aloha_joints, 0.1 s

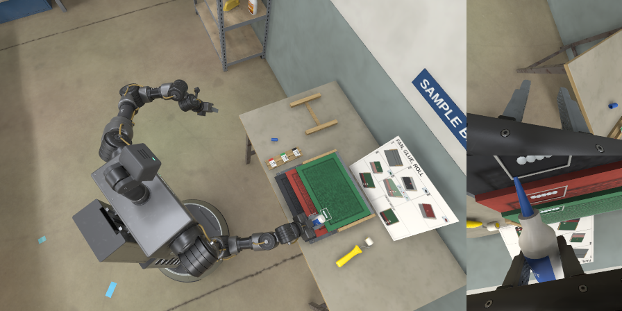R joints 6 -4 34 111 -15 -49 -2, 565 -468 860, 86 -30 -41, 32 95 -2, 36. L joints 47 53 -49 111 -68 -41 -22, 570 329 875, 56 -10 -82, 45 -80 41, 40. Torso joints 740. Base. Camera 156 -376 2161, 23 30 -92, 75 -66 -3
[0.818, 0.916, -0.863, 1.933, -1.194, -0.711, -0.378, 0.36, 0.109, -0.076, 0.596, 1.931, -0.266, -0.850, -0.036, 0.32, 0.740, 0.000, 0.000, 0.000]

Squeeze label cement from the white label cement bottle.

[0.819, 0.916, -0.863, 1.931, -1.194, -0.711, -0.379, 0.36, 0.069, -0.090, 0.602, 2.008, -0.299, -0.880, 0.000, 0.00, 0.740, 0.000, 0.000, 0.000]
